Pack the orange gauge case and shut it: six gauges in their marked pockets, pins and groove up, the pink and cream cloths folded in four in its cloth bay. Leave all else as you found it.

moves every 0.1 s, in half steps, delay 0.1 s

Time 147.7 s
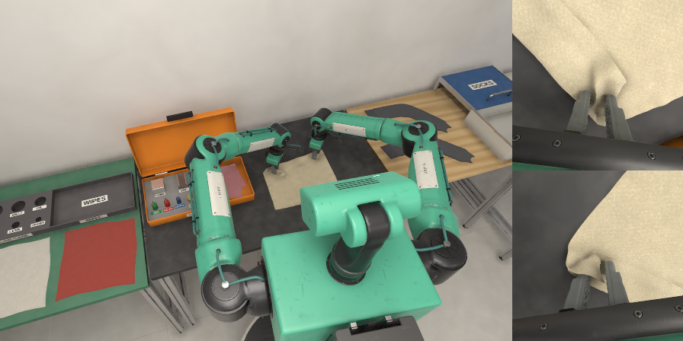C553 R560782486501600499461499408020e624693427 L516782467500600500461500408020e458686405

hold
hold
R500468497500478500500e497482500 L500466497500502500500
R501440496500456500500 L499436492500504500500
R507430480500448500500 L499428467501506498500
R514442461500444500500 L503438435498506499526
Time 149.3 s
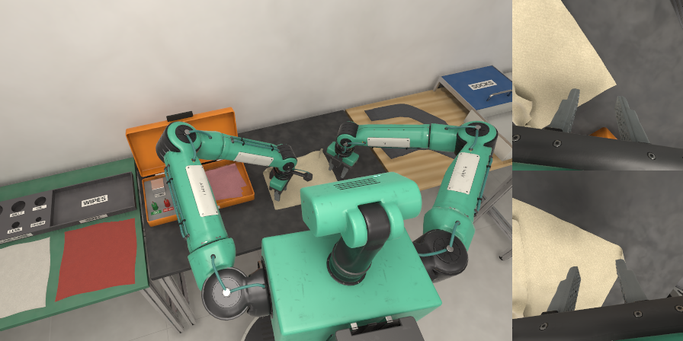C553 R577767448500600501582500443046e658680413 L519767426500600499450500413046e444666397

R511502471498480499500
hold
hold
R498500499500500500500
hold
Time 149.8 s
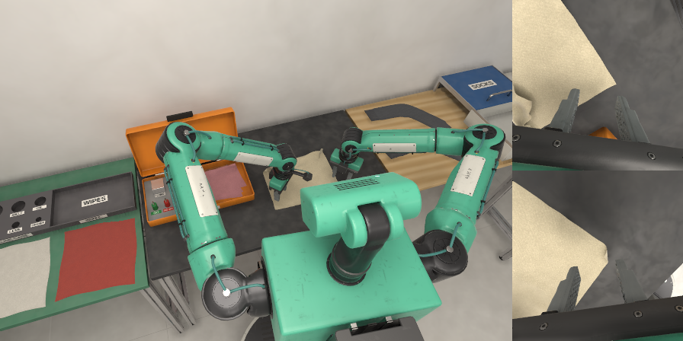C553 R579767445501600500587500451046e660681411 L519767426500600499450500413046e444666397

R498502496500500500503 L500502497503500500503
R492520497 L500518497
R486540499500498500495 L501538496500500500497
R484552501 L501550498e515530514
R487552500500498500500 L501550498
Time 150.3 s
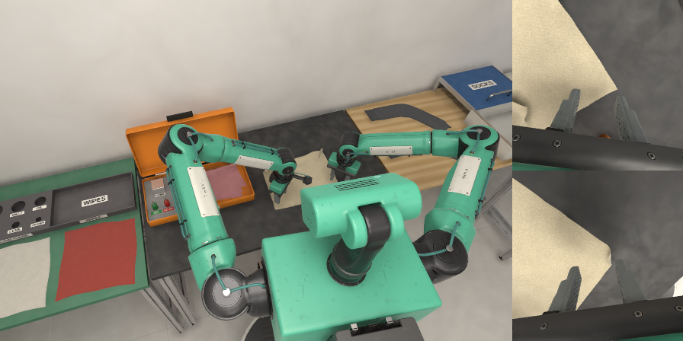C553 R577775445501600500587499451044e657685414 L519775426500600500451500413044e445670399

R492544497 L501542496
R495532496 L500534497
R498522499 L498522499
R500516497 L498516496
L500508497
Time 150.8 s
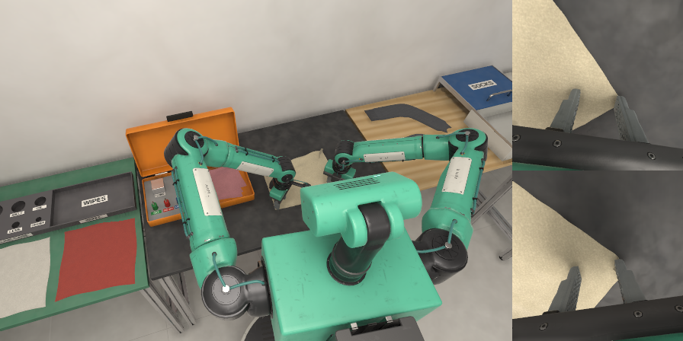C553 R576784445500600500588500452044e654689415 L520784426500600500451500413044e447675400

hold
R498498499
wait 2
R500502497 L497502498
R500504497 L497506498
R500504497
hold
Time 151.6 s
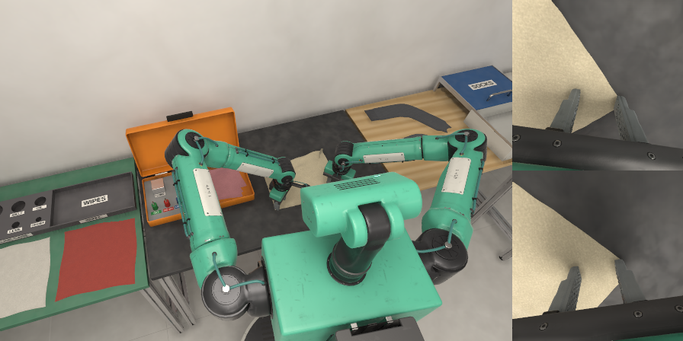C553 R576785445501600500588500452044e654690415 L520784426500600500451500413044e447676401

hold
R496506499500500500492 L500506500500500500491
R493506500500500500490 L500506503500500500490
R493506500499500502490 L499506504500500500490
R493506500499500502490 L498506506500500500490
R491506498500500500490 L500506507500500500490
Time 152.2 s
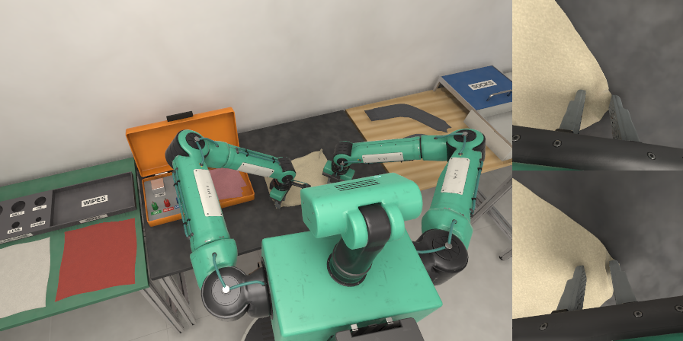C553 R575785445500600499588500452024e653690416 L520784427500600500450500413025e447677401

R491506498500500500490 L500506507500500500490
R491506498 L499506504
R493506500502500501494 L499506504502500501494
R491506498 L500506507
R491506498500500500495 L500506507500500500495
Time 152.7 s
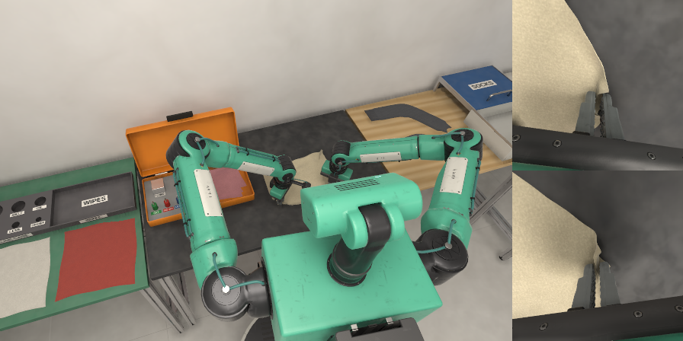C553 R573785445500600500588500452007e652690417 L520784429500600500450500413008e448677401

R491506498 L500506507e508504503
R493506500 L499506504
L500506503
hold
hold
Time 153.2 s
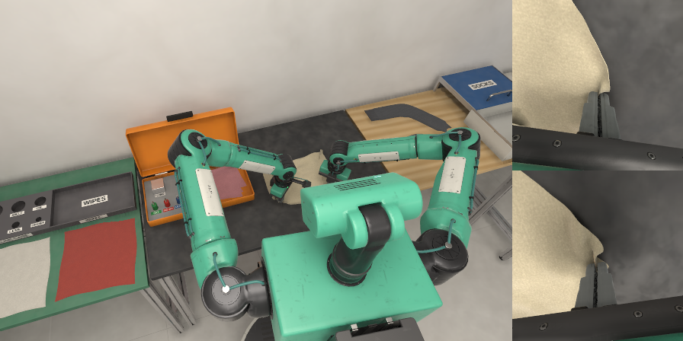C553 R572785446500600500588499452002e651690417 L521784430500600500450500413002e449677401

hold
R500474490500510500500e504482498 L500474493500492500500e502510501
R502438481500518500500 L502440484500482500500e490460490
R503406475502524501500 L503408475501474498500e490428483
R506394472500526500500 L507394470501472498500e488428479
R507392470500528500500 L507392470500470500500e488434476
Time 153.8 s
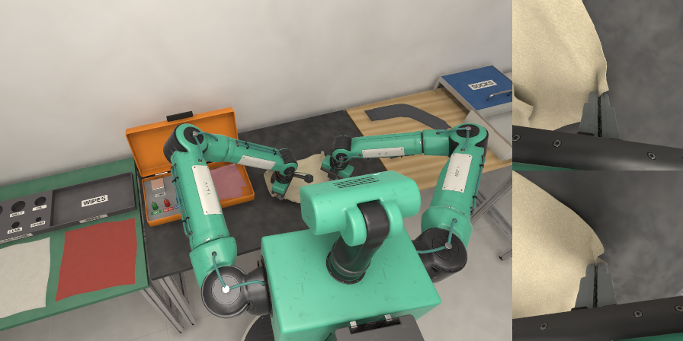C553 R572770442500600500580501440002e656681414 L521770427500600500464501407002e446664398

R506394472500528500500 L506396472499470502500e489436474
R507396468498528499500 L508398469500470500500e490438473
R509398462498530499500 L510398463500468500500e493438470
R509398454498532499500 L511398456500466500500e495436466
R510400450498532499500 L513402450498466499500e496438465
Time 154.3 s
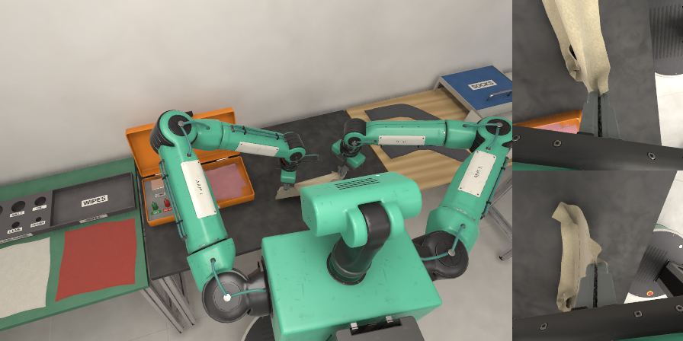C553 R575742433499600500561501420002e663668406 L524741418500600501493501400002e444645389

R513400450500534500500 L514402448498464499500e499438462
R513404445500532500500 L515404446500464500500e501440458
R515416436498530499500 L517416438499468502500e504444461
R518430429498528499500 L518432429498472499500e507448463
R522462424498518499500 L520464423498482499500e513462472
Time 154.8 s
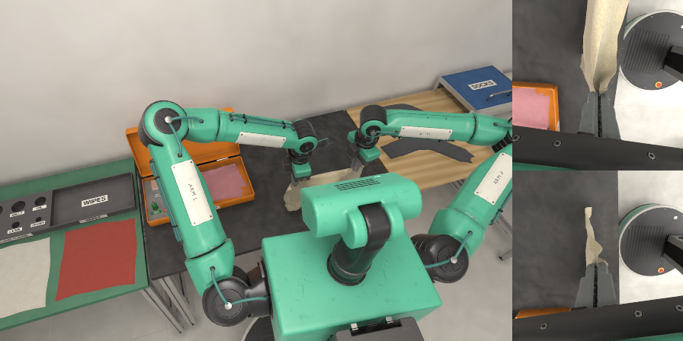C553 R579717418499600500534501406002e670658396 L528717402500600501525501403002e445628377

R522496419 L522494419e520476487
R522524424 L522524424e527488500
R519542434 L520544433e534494511
R512564457 L512564457e535508523
R503580480500500500500 L503580482e535522533
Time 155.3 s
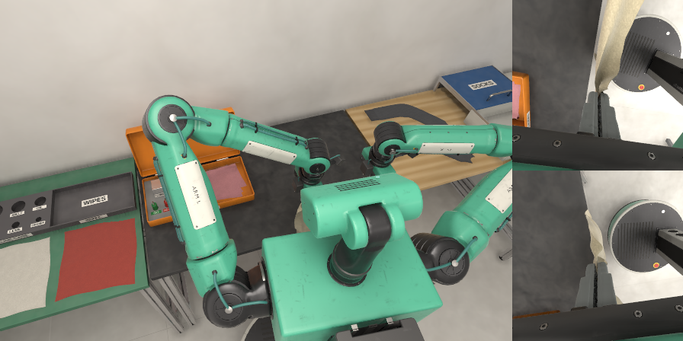C553 R585723398500600500530500404002e677662391 L535723382500600500530500405002e453624377

R495584504 L495584504e530532537
R490582517500504500500 L492582517500496500500e525536536
R487576530500512500500 L489576529501488498500e518536533
R485568541502516501500 L483570542503484500500e512536531
R482564551502520501500 L481566553502480501500e507540530
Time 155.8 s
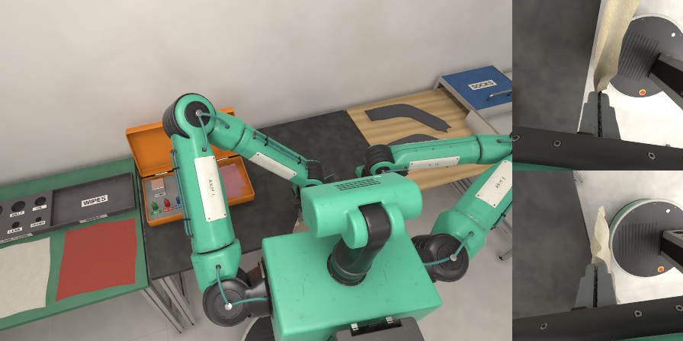C553 R583743403500600499524499403002e673670398 L533743388500600500535500406002e459633387

R480560557503520500500 L480562557500480500500e504542528
R478556563501520498500 L478556563501480498500
R476548569500522500500 L476550567503480500500
R473542577502522501500 L474544575502478501500
R472534581502522501500 L473536580500478500500
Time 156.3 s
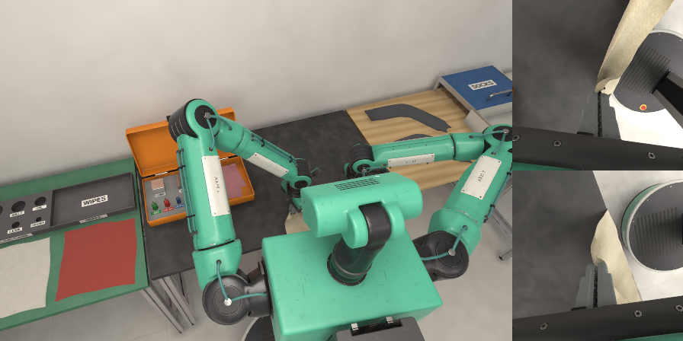C553 R577761423500600499503499400002e664677408 L527760408500600500554500416002e458645394

R471532586502522501500e454512535 L472532584500478500500e467562521
R472530584502522501500 L470530585503478500500e466568519
R471528583503522500500 L471530583503478500500e462576517
R471526583503522500500 L474530583502478501500
R472526581500520500500 L473530580500478500500
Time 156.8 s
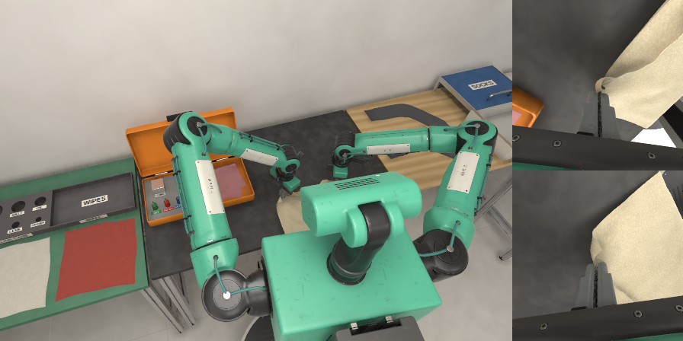C553 R569770447500600500482500402002e651681417 L519770432500600500571500429002e449662398

R477524575500520500500 L475526574501480498500
R478522566502518501500 L478522566503484500500
R479518559502516501500 L480518557502486501500e514528511
R480518557503514500500 L481518556502484501500e512536511
R480516557503514500500 L483520557502484501500e500560510
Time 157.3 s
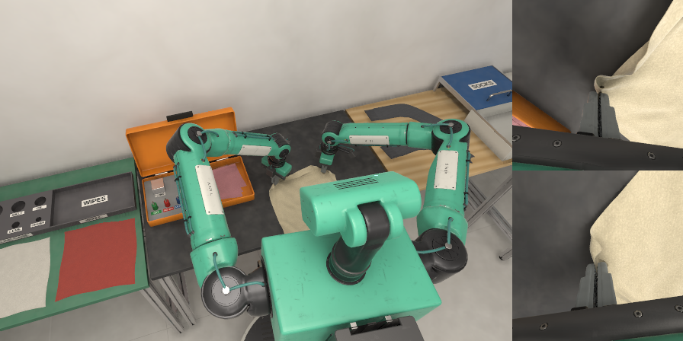C553 R564776464500600499467499405002e639687423 L514776449500600500580500440002e450672401

R480518557502516501500 L481522558501486498500e503560510
R480518557500516500500 L480520557501486498500
R483516550500514500500 L483514550502486501500
R485512541503510500500 L487514540502488501500
R493506522503506500500 L492506521
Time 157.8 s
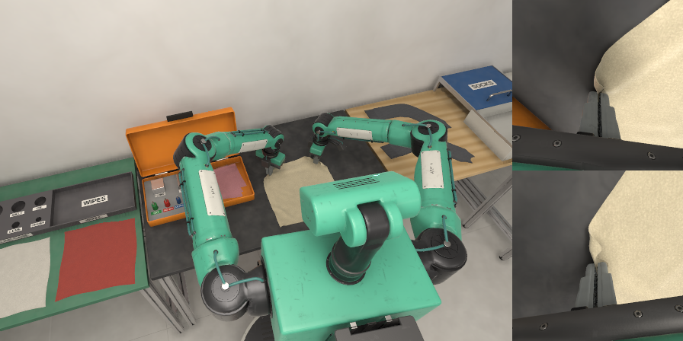C553 R559782481500600499454499411002e627692426 L509782465500600500588500453002e453684403

R498500506 L496500505
hold
hold
R500498497
hold
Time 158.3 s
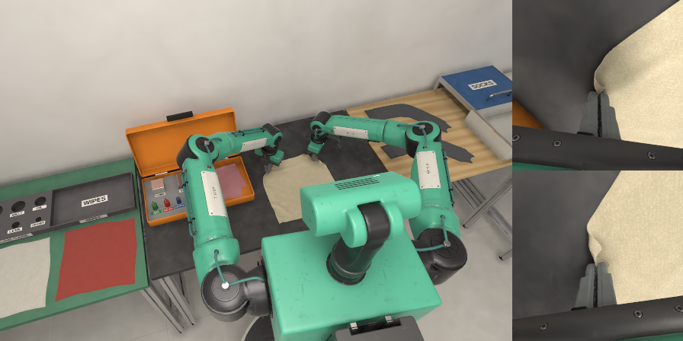C553 R559782482500600500453500412002e627693427 L509782466500600500588500453002e453684403

R500498497500500500518 L500498497500500500518
hold
L500498497
hold
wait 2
R498474499500484500500 L498474499500516500500
